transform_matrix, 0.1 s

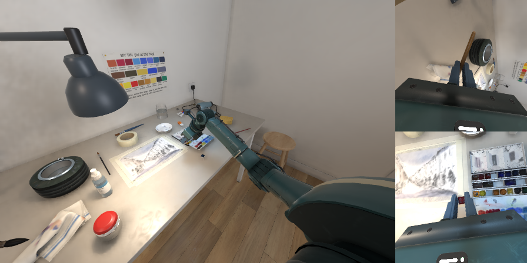R 644 -214 66, 49 30 -82, 52 -86 -1, 17. L 395 395 147, 71 -2 -70, 64 -39 66, 8. Base. Head -25 33. Camera 110 -38 485, 76 -36 -55, -43 -90 0
right matrix: 0.704 0.515 0.489 0.644 0.417 -0.857 0.304 -0.214 0.575 -0.010 -0.818 0.066; gripper: 0.017
left matrix: 0.290 0.642 0.710 0.395 0.921 -0.389 -0.024 0.395 0.261 0.661 -0.704 0.147; gripper: 0.008
base: 0.000 0.000 0.000
head: -0.441 0.579

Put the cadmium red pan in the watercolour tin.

right matrix: 0.707 0.508 0.492 0.645 0.411 -0.861 0.299 -0.219 0.575 -0.010 -0.818 0.066; gripper: 0.000
left matrix: 0.290 0.642 0.710 0.396 0.921 -0.389 -0.024 0.395 0.261 0.661 -0.704 0.147; gripper: 0.000
